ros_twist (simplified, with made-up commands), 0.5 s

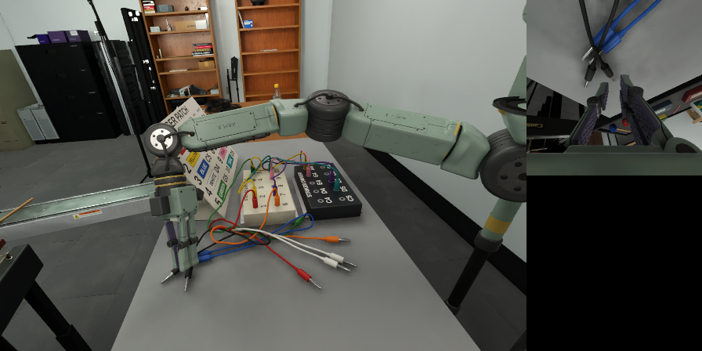R 845 185 56, -21 46 -86, -95 12 29, 19. Base. Camera 579 494 447, 22 -84 -49, -97 -22 -6

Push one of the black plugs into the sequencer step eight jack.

twist: {linear: {x: -0.008, y: 0.003, z: 0.011}, angular: {x: -0.18, y: -0.07, z: 0.69}}
gripper: {position: 0.018}
cmd_vel: {linear: {x: 0.000, y: 0.000}, angular: {z: 0.000}}
